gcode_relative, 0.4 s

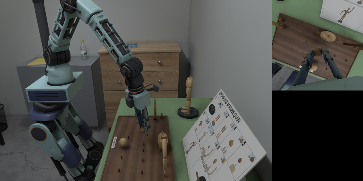R 484 -258 110, 14 10 -98, 58 -81 0, 34. Base. Camera 531 -1087 630, -8 92 -38, 100 7 -4

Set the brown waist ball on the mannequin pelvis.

G91 G1 X52.0 Y70.6 Z42.0 A-0.3 B0.2 C6.1 S0.0
